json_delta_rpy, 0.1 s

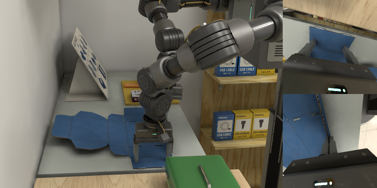R 412 32 939, 7 0 -100, -100 0 -7, 3. L 486 271 896, 0 -17 -98, 100 0 0, 90. Camera 645 1407 1515, -10 -94 -33, -99 10 1

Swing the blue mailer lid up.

{"right": {"position": {"x": -0.1, "y": 0.1, "z": 0.5}, "rotation": {"roll": 0.0, "pitch": 0.2, "yaw": 0.0}, "grip": 0.38}, "left": {"position": {"x": 0.1, "y": -0.2, "z": -1.1}}}
